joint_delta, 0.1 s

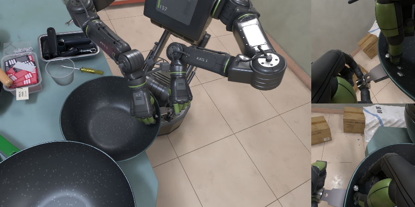R joints 78 9 -84 83 69 -54 56, 486 152 97, -28 34 -90, 87 48 -9, 6, tips 15 32 124, 15 62 125, 7 44 74, -10 40 66, -21 39 59. L joints 96 35 -117 132 43 -110 138, 419 200 86, 21 17 -96, -74 -61 -27, 12, tips 17 -28 107, 17 -65 109, 6 -44 63, -10 -43 57, -22 -42 51. Torso joints 276. Camera 849 244 750, -53 -15 -83, -48 86 16

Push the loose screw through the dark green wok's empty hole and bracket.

R529482479497493478512501t500500500i500500500m500500499r500501500l500500500 L501500501500501499499488t500498499i501506497m500500500r500500499l500500500
